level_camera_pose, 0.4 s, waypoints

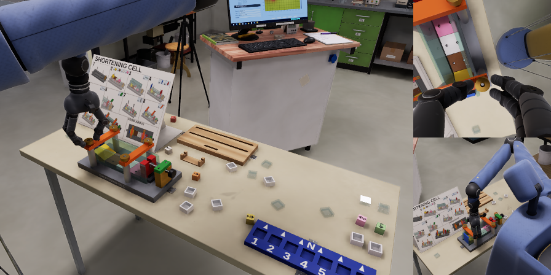R -401 587 923, -3 100 -2, -78 -3 -62, 32, tips 0 -28 176, 15 26 178, -15 26 178. Base. Camera 727, 1 53 85, 100 -2 0
R400647481497600498422497438032t500500500i500500500m500500500 B500500500

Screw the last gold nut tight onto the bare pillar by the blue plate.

R399647481500600497488497401032m500499500
